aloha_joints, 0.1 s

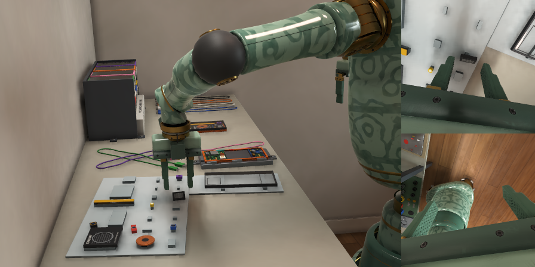R joints 102 61 -109 128 -126 91 -139, 379 -254 890, -1 0 -100, 0 -100 0, 110. L joints 67 85 -86 108 99 -76 14, 371 466 808, 0 0 -100, -54 -84 0, 46. Torso joints 295. Base. Camera -504 1121 1285, 73 -61 -31, -65 -76 -3
[1.171, 1.484, -1.501, 1.881, 1.734, -1.323, 0.247, 0.41, 1.779, 1.068, -1.910, 2.240, -2.197, 1.587, -2.426, 1.00, 0.295, 0.000, 0.000, 0.000]

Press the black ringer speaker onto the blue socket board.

[1.168, 1.481, -1.501, 1.877, 1.731, -1.319, 0.246, 0.38, 1.778, 1.068, -1.910, 2.240, -2.197, 1.587, -2.426, 1.00, 0.295, 0.000, 0.000, 0.000]
